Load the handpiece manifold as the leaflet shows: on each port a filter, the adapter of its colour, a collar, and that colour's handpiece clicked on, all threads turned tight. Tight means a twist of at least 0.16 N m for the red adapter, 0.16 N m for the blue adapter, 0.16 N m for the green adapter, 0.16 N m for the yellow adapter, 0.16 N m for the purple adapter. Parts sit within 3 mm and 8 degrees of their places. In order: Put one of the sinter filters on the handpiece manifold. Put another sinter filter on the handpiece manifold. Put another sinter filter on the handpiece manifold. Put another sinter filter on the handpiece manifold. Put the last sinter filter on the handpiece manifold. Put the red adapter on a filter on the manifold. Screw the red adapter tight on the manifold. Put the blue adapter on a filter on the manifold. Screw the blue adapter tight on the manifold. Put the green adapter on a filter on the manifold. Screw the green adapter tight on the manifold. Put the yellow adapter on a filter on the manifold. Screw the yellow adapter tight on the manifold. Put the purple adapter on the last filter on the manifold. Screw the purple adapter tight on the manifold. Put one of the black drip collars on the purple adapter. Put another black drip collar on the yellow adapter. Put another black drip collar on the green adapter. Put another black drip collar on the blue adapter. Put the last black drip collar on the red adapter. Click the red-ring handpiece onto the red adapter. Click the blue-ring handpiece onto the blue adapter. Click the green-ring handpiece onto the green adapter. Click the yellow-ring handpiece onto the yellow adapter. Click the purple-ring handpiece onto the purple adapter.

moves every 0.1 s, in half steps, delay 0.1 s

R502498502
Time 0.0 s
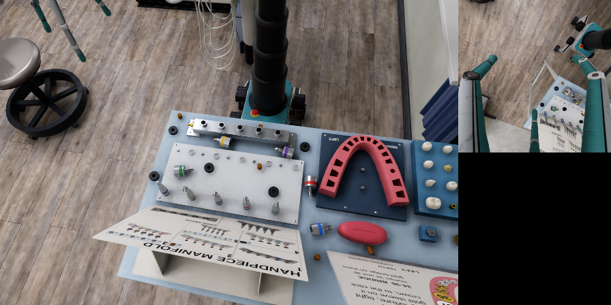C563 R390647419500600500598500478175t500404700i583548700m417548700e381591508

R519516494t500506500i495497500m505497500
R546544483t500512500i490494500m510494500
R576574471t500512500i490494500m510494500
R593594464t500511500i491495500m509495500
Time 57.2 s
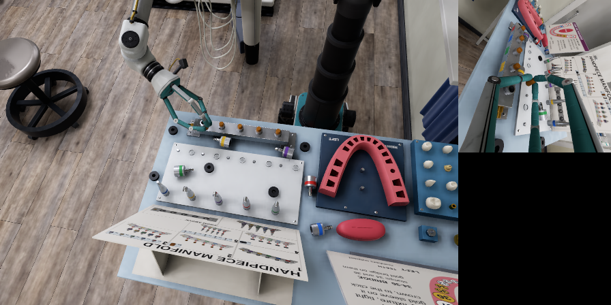C563 R469699376569532435453452426006t500488699i503502699m489508699e451626495

R491526538479498474500e562604482
hold
hold
hold
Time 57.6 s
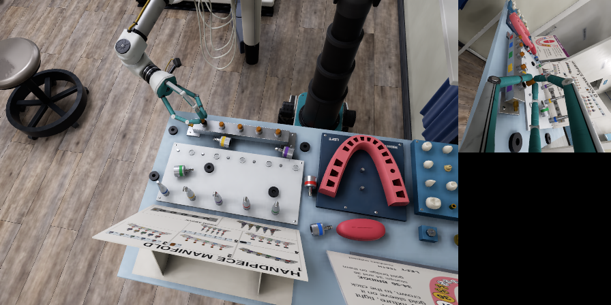C563 R466701383572514432446451432006t500488699i503502699m489508699e463646496

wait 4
R502496502
hold
hold
R502500502
R502504502
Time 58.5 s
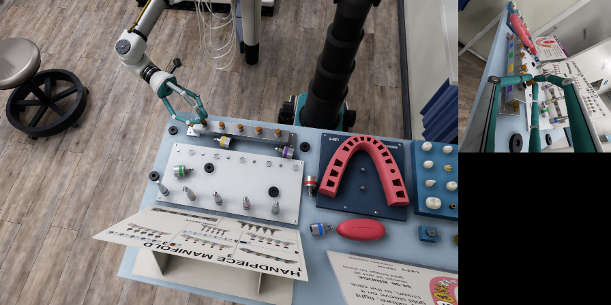C563 R466701383573514433446451432006t500488699i503502699m489508699e463647495

R503508504
R502510502i496499499m505494498
R502512502
R502512502
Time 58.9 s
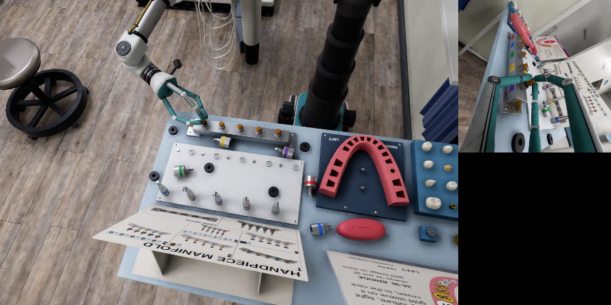C563 R466703383573513433446451431006t500488699i503502699m489508699e464648495

R503508504
hold
R502498502
hold
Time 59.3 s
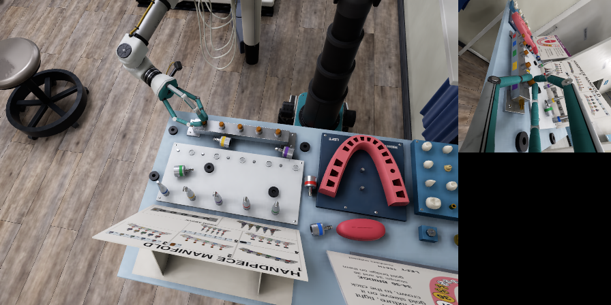C563 R466705383573513433446451432006t500488699i503502699m489507699e464649494

hold
hold
R502498502498500502500t500502500i499499500m503497499
Rt500499500i500500501m500500501
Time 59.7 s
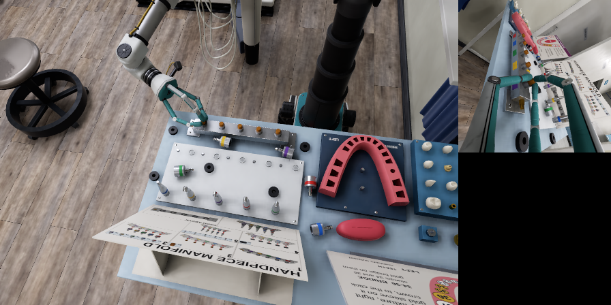C563 R466705383573514433446451432006t500488699i503502699m489507699e464649494

Ri501501500m499500500
Rt500499500i501501500m499501500
Rt500498500i502501499m498501499
R503494504t500497500i503502500m498501500
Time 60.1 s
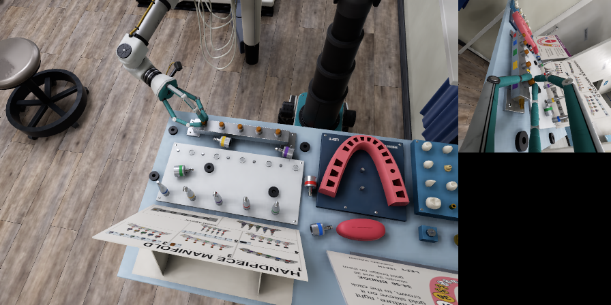C563 R466705383573514433446450432010t500486699i504503699m487508700e464649494

R496490509t500494500i510505500m495502500
R491480514502500500500t500499500i508504500m499500500
R496464509506500501500t500494500i511506500m495502500
R512448498513500504500t500490500i512507500m491505500e485466529
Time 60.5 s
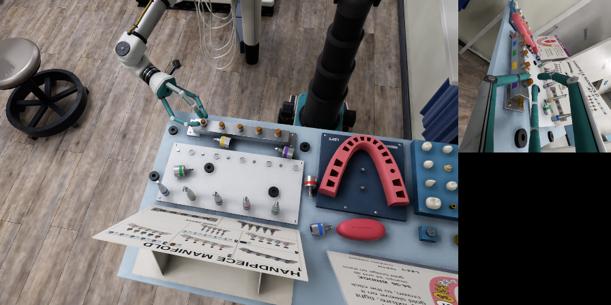C563 R465704384573514433446451432021t500482699i513508699m484510700e464648494

R552448465531500512500t500489500i512507500e474444534
R591460435549500521500e452414513
R618472414560502525500e426380474
R625482411562504527500e420374436
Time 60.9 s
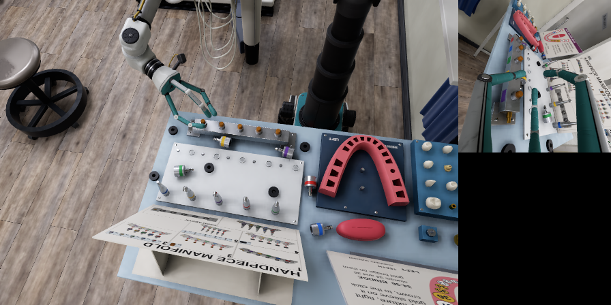C563 R474697377571534438450462422046t500470699i525515699m475515700e459638500

R621486418560506527500e443422417
R615486423556508526500e479498414
R609486422552510527500e517578407
R608488418552512527500e547628383
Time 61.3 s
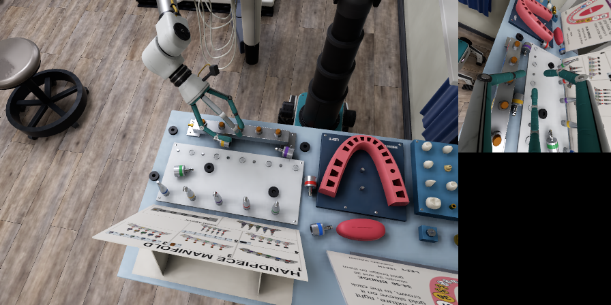C563 R492698366564561453453483414046t500470699i526515699m475515700e449624487

R606490416552512529500e560628350
R611490411553514532500e568600314
R617490408554514534500e578566285
R624490405556516538500
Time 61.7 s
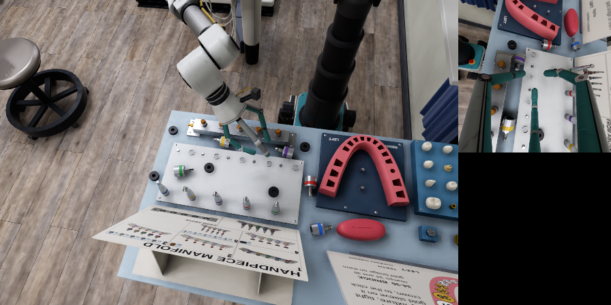C563 R510698352549583473449503414046t500470699i526515699m475515700e458645462

R632490403559518540500
R634498403557518544500e635466260
R634510405555516544500e637420274
R600530430540512537500e606410333
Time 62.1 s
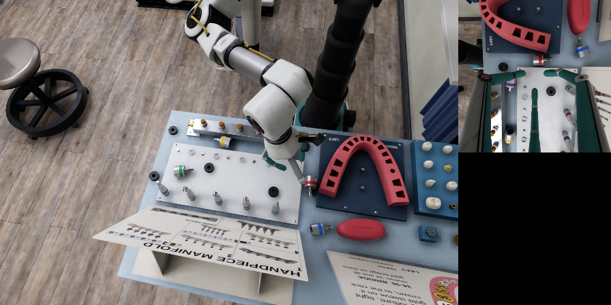C563 R534699335524597506437520425046t500470699i526515699m475515700e479649419

R556552465521508522500e561448415
R518554497
R502536508
R497512507498500498500
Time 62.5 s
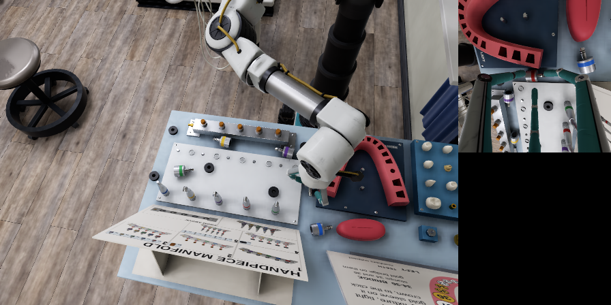C563 R544706329511597519431522431046t500470699i526515699m475515700e493638398

hold
hold
hold
hold
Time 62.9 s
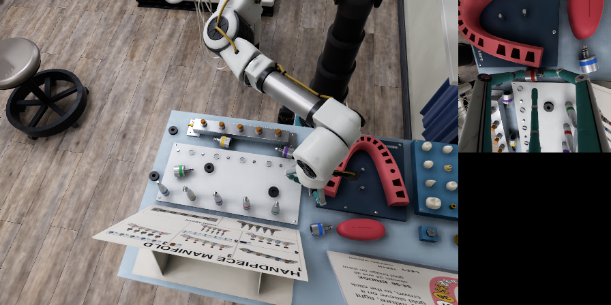C563 R543708329512598518431522431046t500470699i526515699m475515700e493639398

hold
hold
R504500501
R507512503502500500500t500501500i499499500
R509528504502500502500
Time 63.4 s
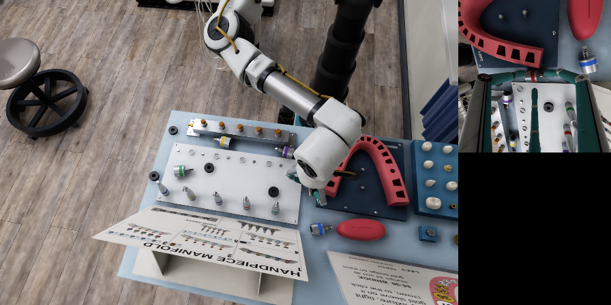C563 R543708329512598518431522431046t500470699i526515699m475515700e493639398

R509538506
R508536509
R505524507
hold
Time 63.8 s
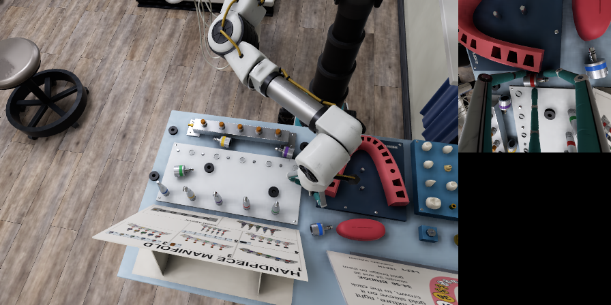C563 R544714330512597520431522431045t500471699i525514699m475515700e495641399

R504502501500500500500i502500501
hold
Rt500505500i497497501m505497500
Rt500511500i493494501m510494500
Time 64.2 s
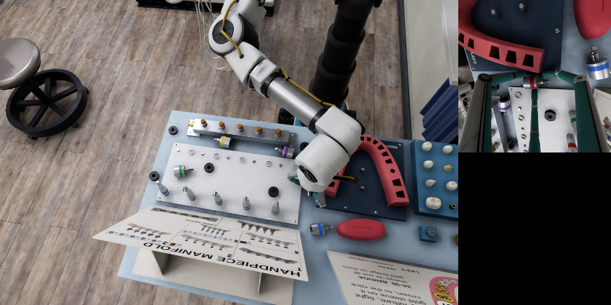C563 R544715330512597519431522431044t500471699i523514699m475514700e495642399

Rt500512500i491493500m511494500
Rt500501500i494496500m501499500
Rt500503498i497499498m507495497
Rt500507497i494497497m512491495
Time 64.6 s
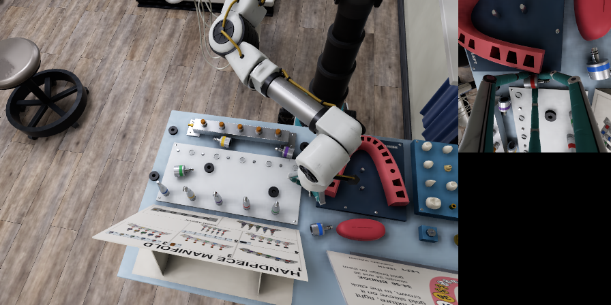C563 R545715330512597520431522431030t500477700i514508699m478513701e495642399

Rt500511496i491495495m516490494
Rm514490495
Ri493498497m513489495
Rt500509498i493499498
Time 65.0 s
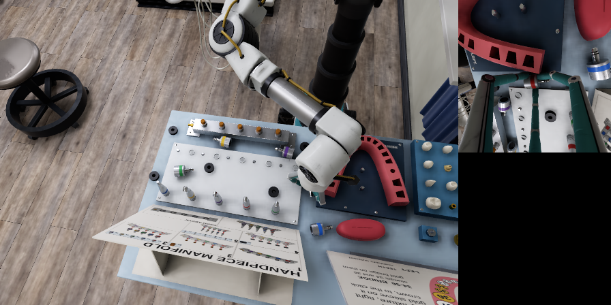C563 R545716330512597520431522431026t500479698i512506697m480514699e495642399

Rm512488495
hold
hold
R500486500i493500499m512487496
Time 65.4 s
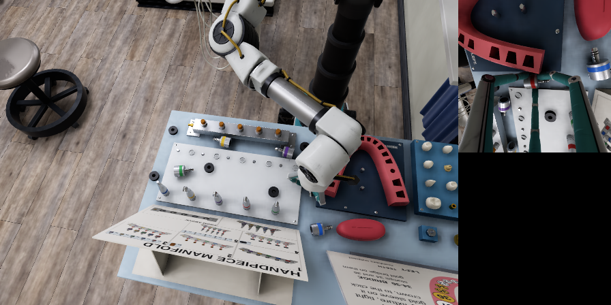C563 R545716330512597520431522431026t500479698i512506697m480513699e495642399

R496474501498498498500
R487462517489484484500
R473460540479468467500
R459462563466452452500
